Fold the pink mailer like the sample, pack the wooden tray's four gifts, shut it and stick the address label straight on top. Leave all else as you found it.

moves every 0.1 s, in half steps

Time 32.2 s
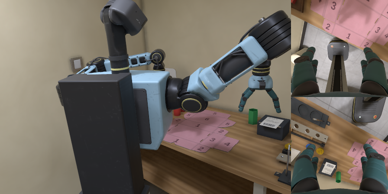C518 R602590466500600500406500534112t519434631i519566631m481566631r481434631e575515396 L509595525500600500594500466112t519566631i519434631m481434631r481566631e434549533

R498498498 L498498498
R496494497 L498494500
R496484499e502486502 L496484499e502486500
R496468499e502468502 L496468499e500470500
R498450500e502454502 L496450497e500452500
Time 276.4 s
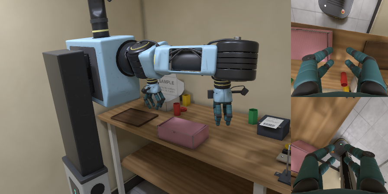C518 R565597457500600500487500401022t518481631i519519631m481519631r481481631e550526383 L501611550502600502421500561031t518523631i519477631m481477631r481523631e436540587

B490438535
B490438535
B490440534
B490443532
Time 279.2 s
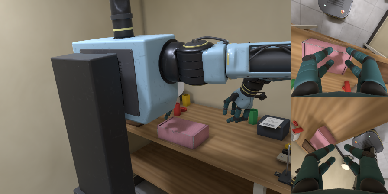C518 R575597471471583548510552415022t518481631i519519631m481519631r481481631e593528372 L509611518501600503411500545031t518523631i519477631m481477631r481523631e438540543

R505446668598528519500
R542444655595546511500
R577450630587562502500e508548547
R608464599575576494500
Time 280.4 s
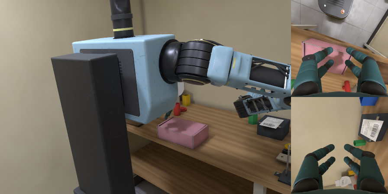C518 R619595498563516576487599490022t518481631i519519631m481519631r481481631e593549390 L509611518501600503411500545031t518523631i519477631m481477631r481523631e438540543

R520520472492524497500
hold
hold
hold
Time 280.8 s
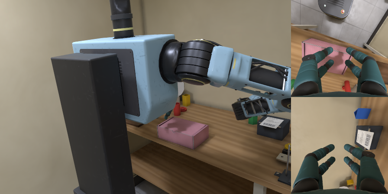C518 R622598495570518569487598488022t518481631i519519631m481519631r481481631e593550391 L509611518501600503411500545031t518523631i519477631m481477631r481523631e438540543

hold
R502522500
R505548505
R509584509
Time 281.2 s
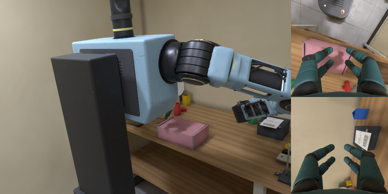C518 R623602495571518569487598488022t518481631i519519631m481519631r481481631e593552392 L509611518501600503411500545031t518523631i519477631m481477631r481523631e438540543

R511608512500500498500
R511624512
R511628512
R516616516500502500500
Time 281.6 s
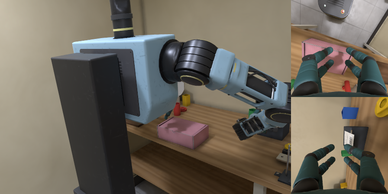C518 R625622498571517569488599488022t518481631i519519631m481519631r481481631e588561400 L509611518501600503411500545031t518523631i519477631m481477631r481523631e438540543

R525598524
R534564533
R539532538
R539510538
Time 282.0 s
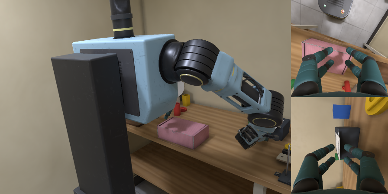C518 R631633503571516568488599489022t518481631i519519631m481519631r481481631e581569411 L509611518501600503411500545031t518523631i519477631m481477631r481523631e438540543

R536504533
R523500523
R513500512
hold
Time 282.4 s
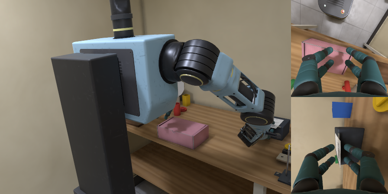C518 R635633507571517568488599488022t518481631i519519631m481519631r481481631e578570418 L509611518501600503411500545031t518523631i519477631m481477631r481523631e438540543

hold
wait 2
Rt500505500i500495500m500495500r500505500
hold
Rt500505500i500495500m500495500r500505500
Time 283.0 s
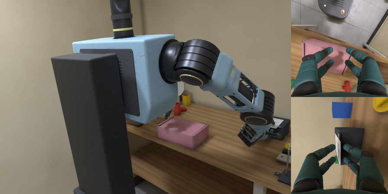C518 R635633507571517568488599488016t518484631i519516631m481516631r481484631e578570418 L509611518501600503411500545031t518523631i519477631m481477631r481523631e438540543

Rt500505500i500495500m500495500r500505500
Rt500505500i500495500m500495500r500505500
Rt500505500i500495500m500495500r500505500
Rt500505500i500495500m500495500r500505500
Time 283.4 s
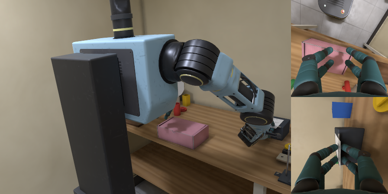C518 R635633507571517568488599488004t518490631i519510631m481511631r481489631e578570418 L509611518501600503411500545031t518523631i519477631m481477631r481523631e438540543

Rt500505500i500495500m500495500r500505500
R495492495t500505500i500495500m500495500r500505500
R491482491t500503498i500496498m500496498r500504498
R486472486t500506496i500490494m500490494r500510494e528480475 L504500503500504500500
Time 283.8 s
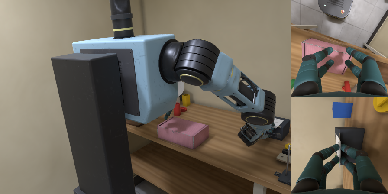C518 R635633507571517568488599488000t518494632i519508632m481507632r481493632e579570417 L509611518501600503411500545031t518523631i519477631m481477631r481523631e438540543

R482464481t500509494i500483490m500485491r500515491 L511500510500508500500
R479446475i500484491r500514493 L520498517500516500500
R480424469r500513494 L529500524500522500500
R468414471t500508497i500486493 L536502529500524500500
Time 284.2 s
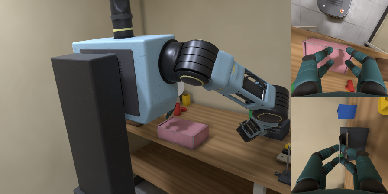C518 R632625504571517568488598488000t518495630i519506630m481506630r481494630e585564409 L512611521501600503414500551031t518523631i519477631m481477631r481523631e440540543

R442416478500498500500 L538502531500526500500
R412434492500498500500 L538500531500526500500
R384460506498498502500 L536500531500526500500
R366482520498498502500 L534500531502524500500
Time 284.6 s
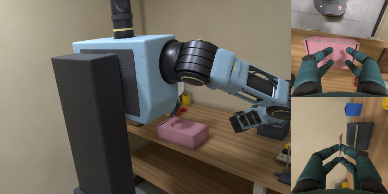C518 R620614501571518568487598487000t518495630i519506630m481506630r481494630e589560401 L519611526501600502423500564031t518523631i519477631m481477631r481523631e445540542

R357492525498496502500e483522534 L534502533502524500500
R357496527498496502500 L536502533500526500500
R359494525497496504500 L536502531500526500500
R359494525 L536502531500526498500
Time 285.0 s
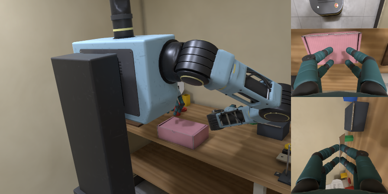C518 R597613506569521569486598485000t518495630i519506630m481506630r481494630e586564407 L525612532501600502433499574031t518523631i519477631m481477631r481523631e450540542

R359492525497498504500 L536500529502524498500
R359492525497498504500 L534500529500524498500
R359492525495498503500e449534562 L536500531500524500500
R360494523e443532565 L536502531500526500500
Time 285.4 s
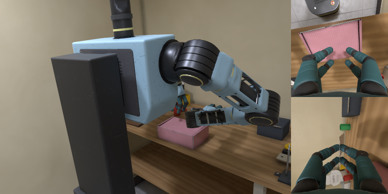C518 R573612510568524569484597483000t518495630i519506630m481506630r481494630e579570416 L531612537501600501444500583031t518523631i519477631m481477631r481523631e456540541

R360494523498496502500 L536502531502526500500
R358494523497496504500 L536500529502526500500
R356492521497496504500 L536500529502524500500
R365498530495498503500 L538500531500526500500
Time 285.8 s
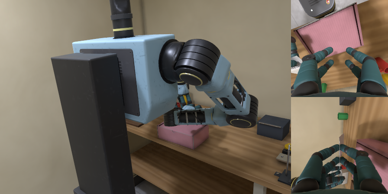C518 R550611515567526570482597481000t518495630i519506630m481506630r481494630e567576426 L537613542501600501457499590031t518523631i519477631m481477631r481523631e462541539

R384508551495498503500 L538502531500526498500
R414518565495498505500 L536502529500524498500
R442524571495498505500 L529502524502520498500
R466520554 L520500517502514500500
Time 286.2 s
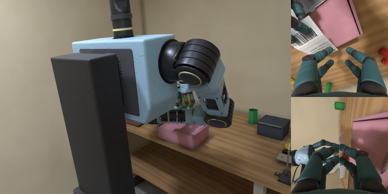C518 R534614524566529570480596478000t518495630i519506630m481506630r481494630e552578436 L543613548501600500470500595031t518523631i519477631m481477631r481523631e469542536

R484512532i500485492 L511498508
hold
hold
hold
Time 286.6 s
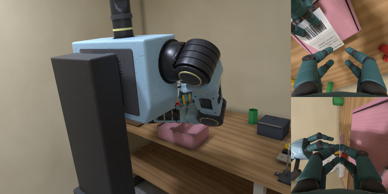C518 R532615529565530570480595478000t518495630i519506630m481506630r481494630e548578438 L545613549501600501473499596031t518523631i519477631m481477631r481523631e471542535

hold
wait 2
R502498498 L501498496
hold
R503500496
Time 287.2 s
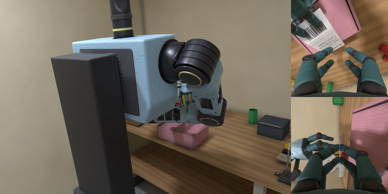C518 R532615529565530570480595478000t518495630i519506630m481506630r481494630e548578438 L545613549501600501473499596031t518523631i519477631m481477631r481523631e471542535

L500498498
hold
R500498498
hold
R498500498500500502500 L499500496
R493506491495500505500 L496506487e502498500
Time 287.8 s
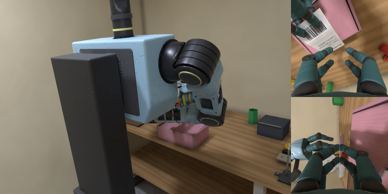C518 R532615529565531570479595477000t518495630i519506630m481506630r481494630e549578438 L545613549501600501473499596031t518523631i519477631m481477631r481523631e471542535

R488514484491500509500 L493514477
R487520480486500512500 L490518470
R487524480484500512500 L488520466
R486526482484500514500 L486520466
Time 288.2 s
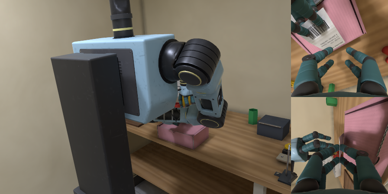C518 R530619526563540567473592470000t518495630i519506630m481506630r481494630e549579437 L544616545501600501473499596031t518523631i519477631m481477631r481523631e469542535

R486526484486500514500 L488522466
R488528486486500514500 L488524468
R490530486486500514500 L486526470
R491532489484500514500 L485528474
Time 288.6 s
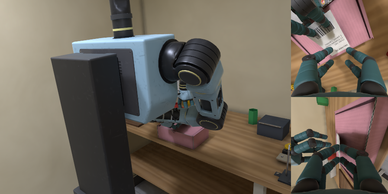C518 R528624524559550563466586463000t518495630i519506630m481506630r481494630e548580436 L542621540501600501473499596031t518523631i519477631m481477631r481523631e468544536

R493530491486500512500 L483530477
R495520493491500509500 L485532480
R497510495495500505500 L486532482
L491532489
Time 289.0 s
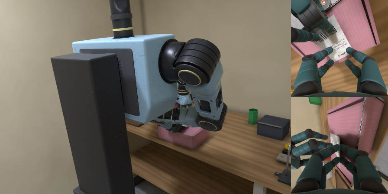C518 R527628523556556560462583458000t518495630i519506630m481506630r481494630e547581435 L539626537501600501473499596031t518523631i519477631m481477631r481523631e466546536

L497530495
L500530498
L500528498
L498520498
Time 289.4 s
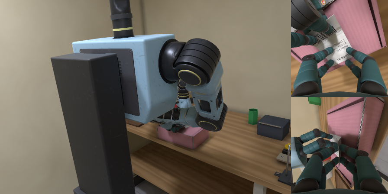C518 R527628523556557560462582458000t518494630i519506630m481506630r481494630e547581435 L539630537501600501473500596030t518523631i519478631m481477631r481523631e467549535

hold
L498512498
Lr500501500
hold
Lt501500500
R500500498
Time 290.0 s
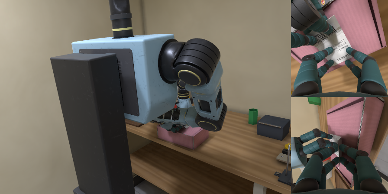C518 R527628523556557560461582458000t518494630i519506630m481506630r481494630e547581435 L539631537501600501473499596030t518523631i519478631m481477631r481523631e467549534

hold
Li500498501m500499500
hold
R500500498
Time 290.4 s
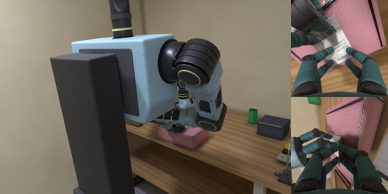C518 R527629523556557560462582458000t518494630i519506630m481506630r481494630e547581435 L539631537501600501473499596030t519523631i519478631m481477631r481523631e467549534

hold
Lr500501501
Rt500508496i500486492 Lr500502501
Rt500507496i500485491m500488493r500512493
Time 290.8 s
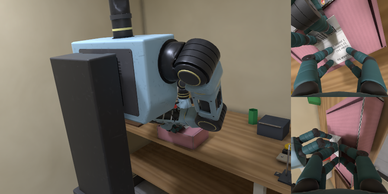C518 R527629523556557560462582458000t518494630i519506630m481506630r481494630e547581435 L539631537501600501473499596030t519523631i519477631m481477631r481522631e467549534

Rt500503498i500493496m500494497r500505497 Li500498501m500499501
Rt500499500i500501500m500501500r500499500
Rt500497500i500504500m500504500r500496500
Rt500495500i500505500m500506500r500494500 Lt500500501
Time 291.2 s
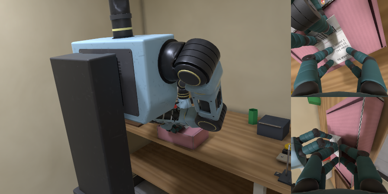C518 R527629523556557560462582458000t518492630i519508630m481508630r481493630e547581435 L539631537501600501473499596029t519523631i519478631m481477631r481523631e467549534

Rt500491500i500508500m500509500r500491500 Li500497501
Rt500493501m500509501
Rm500507501r500495501
Ri500503501m500507501
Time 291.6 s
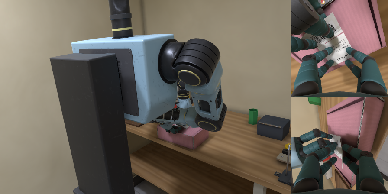C518 R527628523556557560462582458014t518484631i519514630m481514630r481485631e547581435 L539631537501600502473499596029t519523631i519477631m481477631r481523631e467549534

R500498498
R500494498r500501500
R500492498i500501501m500505501r500501500
Rm500504501 Li500497500r500503500
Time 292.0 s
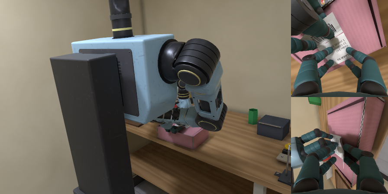C518 R527628523556557560461582458016t518484631i519516631m481518631r481484631e547581435 L539631537501600502473499596029t519523631i519477631m481477631r481523631e467549534

R500494498i500499500m500502501
hold
R499496496m500499500 Lr500502501
R493496491m500498500 Lr500501501
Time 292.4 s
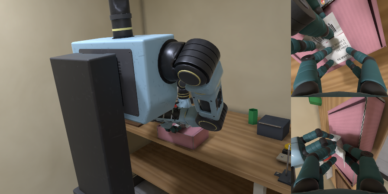C518 R527627523556557560462582458016t518484631i519516632m481521632r481485631e548580435 L539631537501600502473499596032t519523631i519475631m481477631r481525631e467549534

R484494482m500497500 Lr500500501
R472488470m500496499 Li500501500
R461484460m500496499 Li500502500
R448482453 Lt499501500r500499500
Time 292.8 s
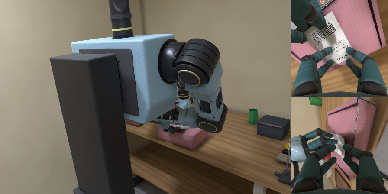C518 R523626519556557560462582458016t518484631i519516631m481517631r481485631e547581434 L539630537501600502473498596032t519523631i519475631m481477631r481525632e467549534

R459478444500498500500 L500500500i500503500
R493470432500494500500 L504478503
R537460422500490500500 L498466498t500501500
R567450408500486500500 L486464482i500500499r500499500
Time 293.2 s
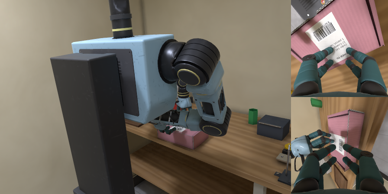C518 R520621509554557562463582457016t518484631i519516631m481516631r481485631e552583429 L539628537501600501473499596030t518523631i519478631m481476632r481524631e467548535

R582444398500484500500 L465476459t501500500i500499500m500501500
R585440390500482498500 L444486436
R578446400500482498500 L442500436
R563454420500486498500 L456518452
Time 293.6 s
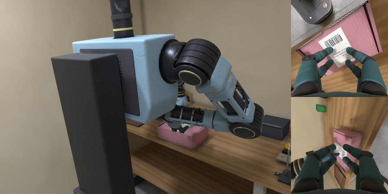C518 R532613494548557567466582454016t518484631i519516631m481516631r481485631e571578414 L534625531501600502473499596030t519524631i519477631m481477632r481523631e459547538

R544470445 L477534475
R526484471500496498500 L493542491
L500536500
R503498496
